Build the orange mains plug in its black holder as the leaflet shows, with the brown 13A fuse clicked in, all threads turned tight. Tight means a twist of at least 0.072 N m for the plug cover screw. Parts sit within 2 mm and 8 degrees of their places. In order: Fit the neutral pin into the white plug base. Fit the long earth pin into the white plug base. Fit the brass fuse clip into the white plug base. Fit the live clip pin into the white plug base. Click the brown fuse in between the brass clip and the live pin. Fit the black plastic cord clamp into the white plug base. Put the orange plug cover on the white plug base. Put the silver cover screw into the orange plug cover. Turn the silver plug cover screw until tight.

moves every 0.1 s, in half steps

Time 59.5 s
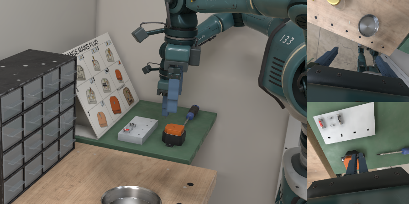C520 R522655656500600500520500598008e579569695 L517589512500600500512500599110e567524457

R541506447500454500500
R528510464500476498500e494496498
R512510482
R502506494498498500500
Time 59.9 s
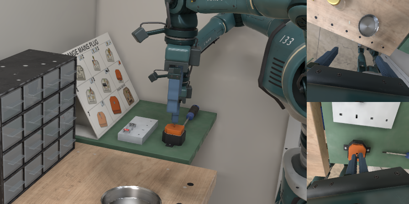C520 R528656648500600500497500600008e578569694 L517589512500600501512500599110e567525457

R500504498
hold
hold
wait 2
R500502500
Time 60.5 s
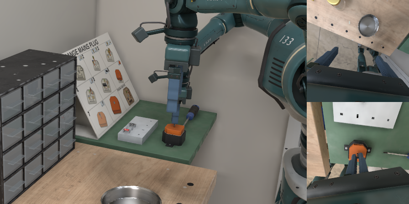C520 R528657648500600500497500600008e579569695 L516589512500600501512500599110e567525457

R498508500
R498512500
R500508500
hold
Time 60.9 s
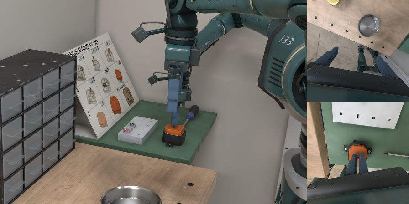C520 R528658648500600500497500600008e578569694 L516589512500600500512500599110e567525457

hold
R500508500
R500516500500508500500
R500512500500544500500
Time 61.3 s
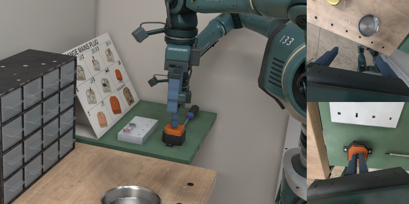C520 R528660648500600500503500600008e577570694 L517589512500600500512500599110e567525457

R500502500500584500500
R500500500500604500500e500502500
R500500500500608500500
R500500500500608500500
